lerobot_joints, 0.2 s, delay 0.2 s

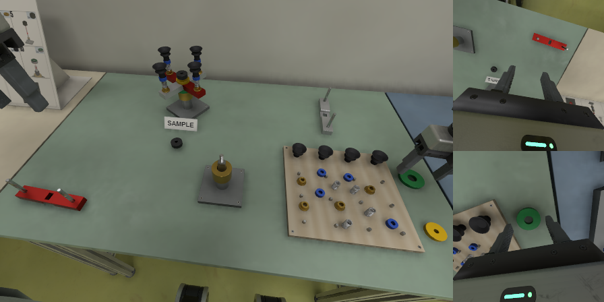R joints 65 69 -75 91 -98 82 -154, 437 -412 837, 0 0 -100, -10 -99 0, 68. L joints 112 80 -87 119 -74 109 -139, 330 348 1054, 0 0 -100, 0 100 0, 53. Torso joints 381. Base. Camera 115 9 1248, 62 7 -78, 12 -99 0
{"right_j1.pos": 65.4, "right_j2.pos": 69.4, "right_j3.pos": -74.8, "right_j4.pos": 90.5, "right_j5.pos": -98.4, "right_j6.pos": 82.2, "right_j7.pos": -153.6, "right_grip.pos": 61, "left_j1.pos": 112.0, "left_j2.pos": 80.3, "left_j3.pos": -87.2, "left_j4.pos": 118.9, "left_j5.pos": -74.4, "left_j6.pos": 109.2, "left_j7.pos": -138.9, "left_grip.pos": 48, "t1.pos": 380.9, "forward.pos": 0.0, "left.pos": 0.0, "turn_left.pos": 0.0}

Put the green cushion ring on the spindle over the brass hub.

{"right_j1.pos": 62.9, "right_j2.pos": 68.5, "right_j3.pos": -75.7, "right_j4.pos": 89.1, "right_j5.pos": -99.5, "right_j6.pos": 78.8, "right_j7.pos": -153.9, "right_grip.pos": 61, "left_j1.pos": 112.0, "left_j2.pos": 80.3, "left_j3.pos": -87.2, "left_j4.pos": 118.9, "left_j5.pos": -74.5, "left_j6.pos": 109.2, "left_j7.pos": -138.8, "left_grip.pos": 48, "t1.pos": 380.9, "forward.pos": -0.1, "left.pos": 0.0, "turn_left.pos": 0.0}
